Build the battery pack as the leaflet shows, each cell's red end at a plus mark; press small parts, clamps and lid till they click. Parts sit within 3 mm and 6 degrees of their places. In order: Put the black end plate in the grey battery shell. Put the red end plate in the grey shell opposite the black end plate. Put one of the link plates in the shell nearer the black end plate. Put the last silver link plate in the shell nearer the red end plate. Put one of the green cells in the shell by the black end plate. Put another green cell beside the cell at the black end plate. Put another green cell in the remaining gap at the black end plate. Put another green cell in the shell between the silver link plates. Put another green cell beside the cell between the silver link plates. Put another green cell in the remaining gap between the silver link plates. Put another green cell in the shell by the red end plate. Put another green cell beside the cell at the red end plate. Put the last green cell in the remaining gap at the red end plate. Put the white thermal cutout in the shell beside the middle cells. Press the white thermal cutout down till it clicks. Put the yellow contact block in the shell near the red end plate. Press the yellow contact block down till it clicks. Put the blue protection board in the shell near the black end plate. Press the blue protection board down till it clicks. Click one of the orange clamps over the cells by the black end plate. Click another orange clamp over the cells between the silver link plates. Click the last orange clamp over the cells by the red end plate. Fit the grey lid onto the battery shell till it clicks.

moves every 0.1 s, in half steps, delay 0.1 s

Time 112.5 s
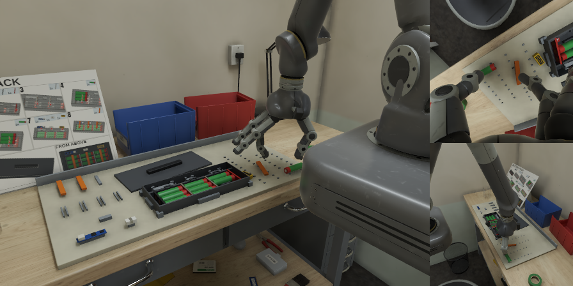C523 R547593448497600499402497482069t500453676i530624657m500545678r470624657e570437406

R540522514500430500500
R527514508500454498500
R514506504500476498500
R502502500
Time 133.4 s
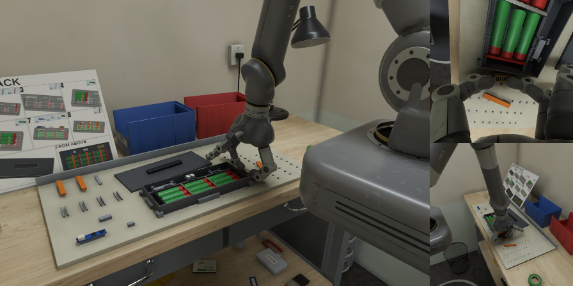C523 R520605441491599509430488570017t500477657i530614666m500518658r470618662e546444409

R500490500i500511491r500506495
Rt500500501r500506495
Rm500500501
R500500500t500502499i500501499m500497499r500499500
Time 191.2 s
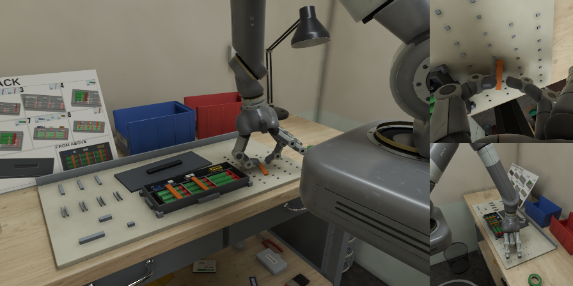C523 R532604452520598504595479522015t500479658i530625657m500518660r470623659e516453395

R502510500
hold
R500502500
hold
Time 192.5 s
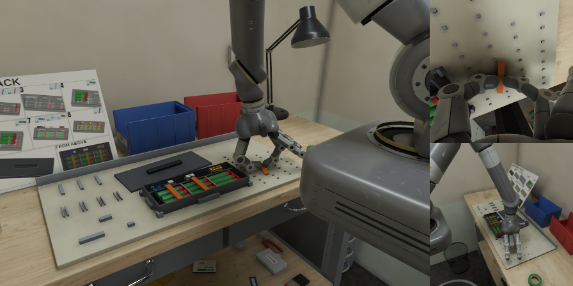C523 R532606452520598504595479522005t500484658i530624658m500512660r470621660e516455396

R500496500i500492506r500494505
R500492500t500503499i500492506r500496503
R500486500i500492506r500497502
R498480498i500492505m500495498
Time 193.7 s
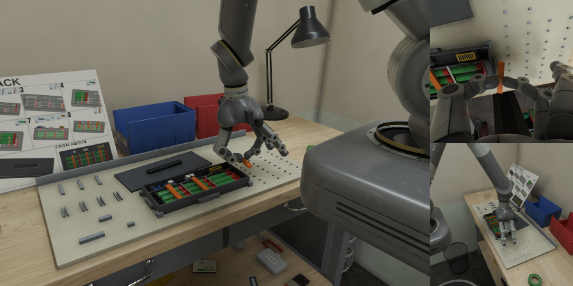C523 R516595439514599503590487542005t500484658i530600673m500512660r470607671e521445383

R451518464493484505500r500496502
R471512475495490503500r500496502
R487504490r500496502
R496500499500498502500
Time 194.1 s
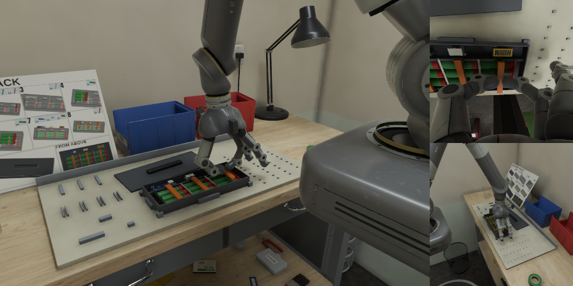C523 R505599430511599499583491554005t500484658i530600673m500512660r470603672e518447382

hold
R502500500
Rt500504497i500501500m500494497
R500504500t500507496m500490495
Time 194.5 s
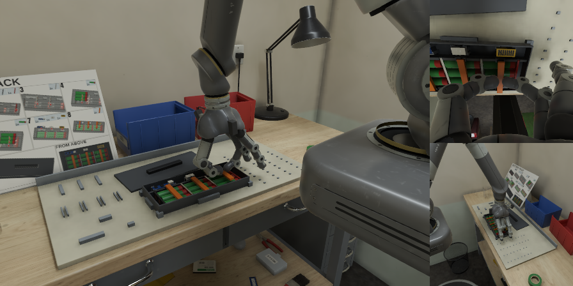C523 R504599431510599499583492555005t500484658i530600673m500512660r470601673e518447383

R500508500t500509495i500499501m500487493r500498501
R500510500i500496502m500486492r500496502
R498510500t500510495r500495502
R500510500t500510494i500496501r500496502
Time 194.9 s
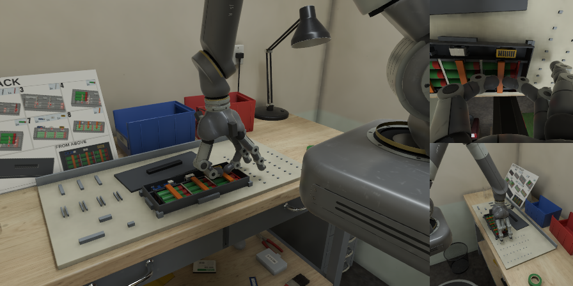C523 R504601431510599499583492555004t500484658i530599674m500511660r470599674e517448384

R500510500i500497501r500497501
R500514500
R502518500
R502520500500500500500
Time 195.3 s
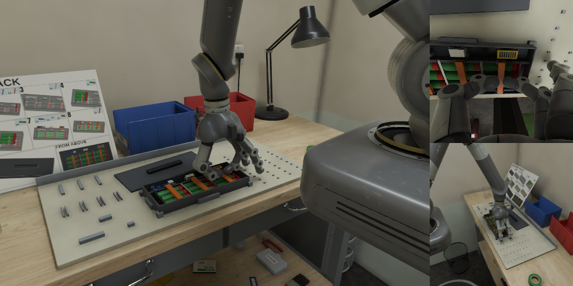C523 R504602430510600499583492555005t500484657i530596676m500513660r470595676e516449384

R502520500
hold
R502516502t500507497i500499500m500487495
R502506500t500502499i500499500m500495499
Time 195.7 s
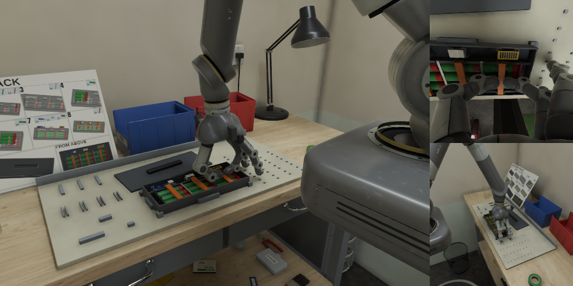C523 R504603430510600500583492555005t500484656i530595676m500513658r470595676e516449385

R502496500t500499500i500501500m500500501
R502494500t500498500i500501500m500502501
Rm500502500
hold
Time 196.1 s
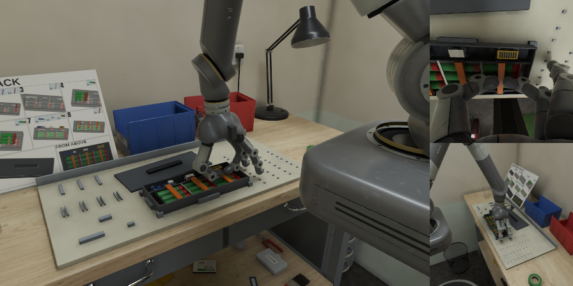C523 R504602430510600499583492555006t500484657i530596676m500513659r470595676e517448384

Ri500513493m500502500r500513493
Rt500499501i500517491r500520489
R500496500i500517490m500502501
R498490502500502500500t500495501i500516489m500505501r500514490
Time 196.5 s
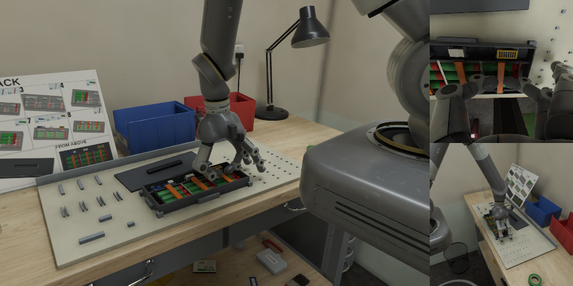C523 R504602430510600499583492555010t500482657i530606671m500515659r470605671e517448384

R489482506500512500500i500513490r500512491
R476476513502526498500
R454476521502548498500i500505496r500506495
R433480528505568497500r500502498
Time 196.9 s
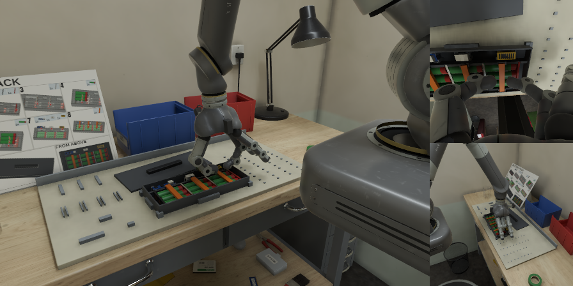C523 R500597433510599499591491541018t500478658i530623659m500520660r470623658e515449380

R422488537505580495500e445544488
R419498538503584496500e442556497
R419510538503584496500i500502498e439568503
R419518538503582494500
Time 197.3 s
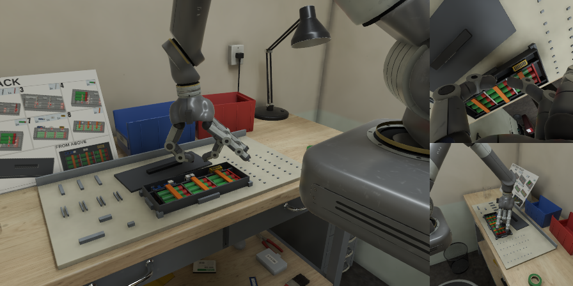C523 R483596440512599495597487481019t500478658i530623659m500520660r470624657e502461378

R422522537503580496500
R428524534500574498500
R449520527500554498500
R469514518500534500500
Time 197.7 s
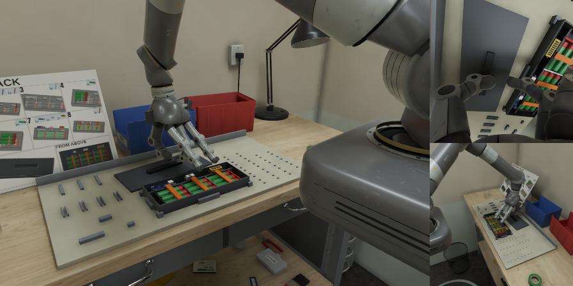C523 R467600448512599488570484430019t500477658i530623659m500520660r470624657e492477382

R487506508500516502500
R497500504
hold
hold
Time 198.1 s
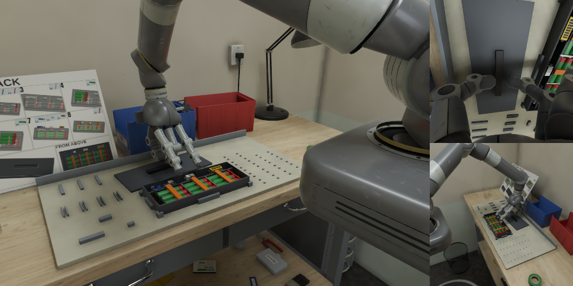C523 R464601449510599487561483423019t500477658i530623659m500520660r470624657e491479383

R500504500
R500508502
R502512502
R502514500
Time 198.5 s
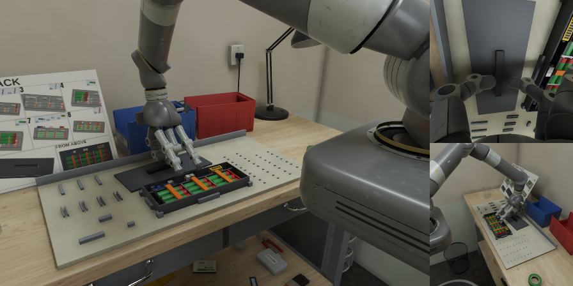C523 R464603450510599487562484423019t500477658i530623659m500520660r470624657e491480383

R500512498
R500508498
R500502500
R500500500
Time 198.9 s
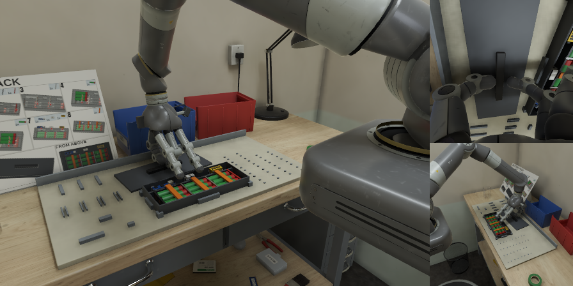C523 R464605449510599487562484423019t500477658i530623659m500520660r470624657e490481384

Rt500504500i500502498m500495500
Rt500505500
Rm500495500
Rt500501500m500495499
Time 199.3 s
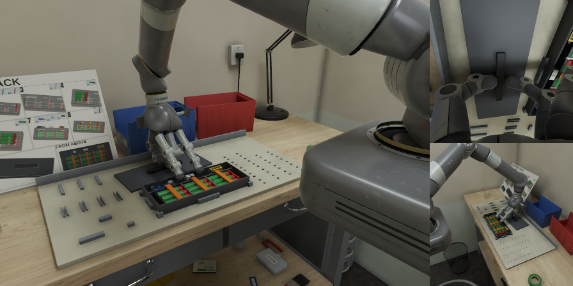C523 R464605449510599487562484423013t500481658i530622659m500516660r470624657e490481384

Rt500498500m500495500
Rm500495500
Rt500501500m500498499
Rt500504498i500500499m500495496r500495504
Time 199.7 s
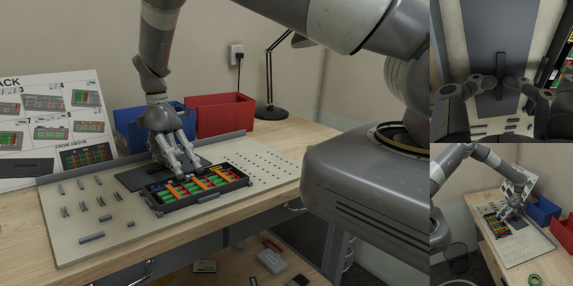C523 R464605449510599487562484423009t500480658i530622660m500512661r470624657e490481383

Rt500507497i500496503m500491494r500493506
Rt500507496i500493506m500490493r500492506
R500498500t500508497i500493505m500488494r500492506
R500492500i500495504r500492506
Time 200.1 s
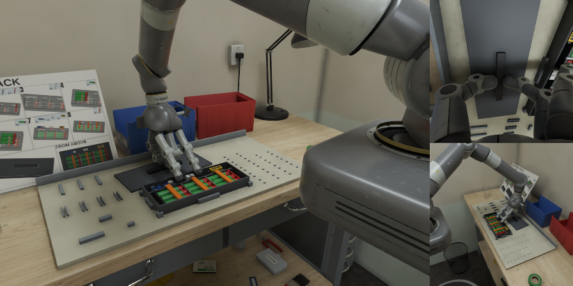C523 R464605449510599487562484423009t500481658i530613667m500513660r470616664e490481383

R502482498i500496503r500492505
R510468489500502500500i500494504m500488493r500492505
R521456479i500497502r500492505
R538454461500504500500r500492505
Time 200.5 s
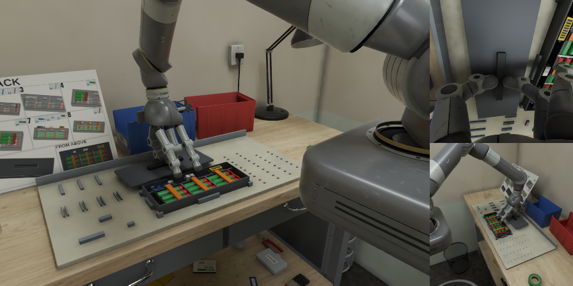C523 R466598447510599487561484423008t500481658i530607671m500513661r470607670e493475380

R553462445500506500500i500499500r500492505
R560482436500508498500i500499501r500491504
R561498432500508498500i500498501r500493503
R560508434498508498500i500496502
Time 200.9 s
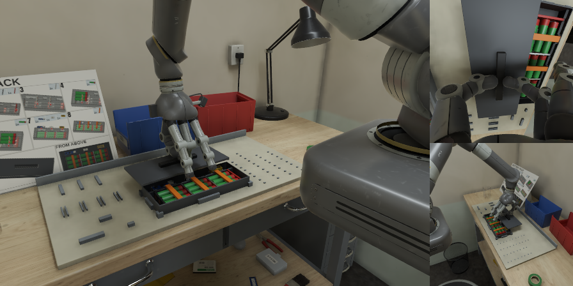C523 R478594434509599487557485419008t500481658i530606671m500513661r470596675e498463370

R558510440498506498500i500499501
R543510456498504498500i500498501r500499501
R527506472500504500500
R512504488500502500500i500502499
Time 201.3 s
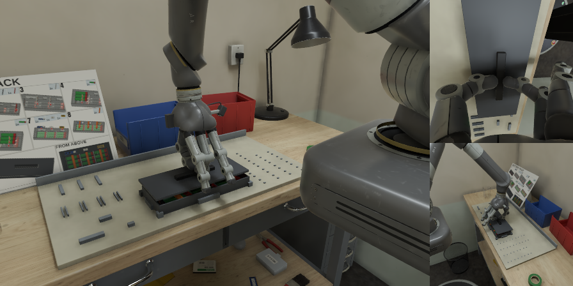C523 R488596423508599487553485417008t500481658i530601675m500513661r470595676e502458364

hold
R500500500498500498500
hold
hold
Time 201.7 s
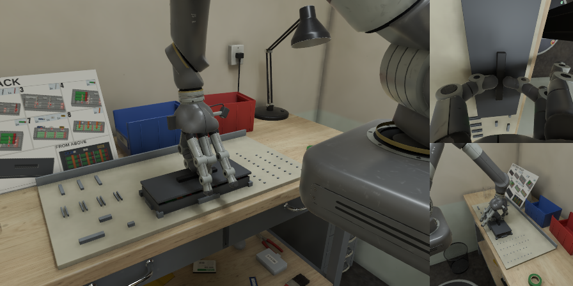C523 R488596423509599486553484417008t500481658i530605672m500513661r470595676e501458364

R500504500502498502500t500509495m500486492
R500508500504498503500t500511494m500483490
R500510500t500511493m500483489
R500510500t500512493m500482489
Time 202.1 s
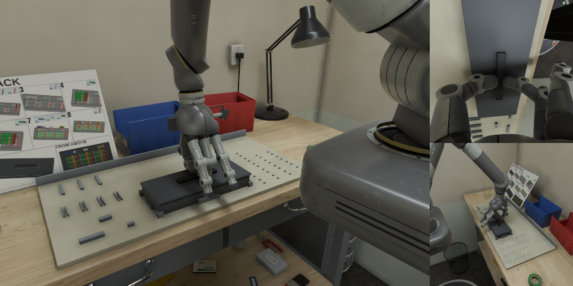C523 R488598423508599488554486417008t500481658i530606672m500513661r470595676e501459364

R502510502
R502512500500500502500
R500516500
R500522500
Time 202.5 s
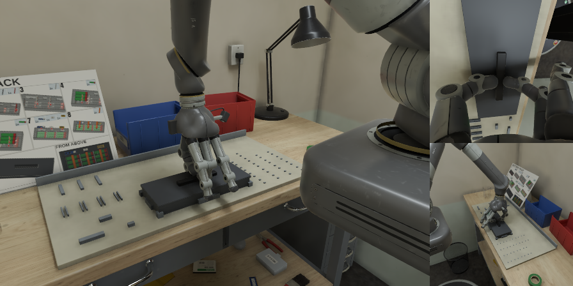C523 R488599423507599488554486417009t500482658i530606672m500514660r470595676e501459365

R500524500
R502526498
R502526498
R502522498t500508497m500484494
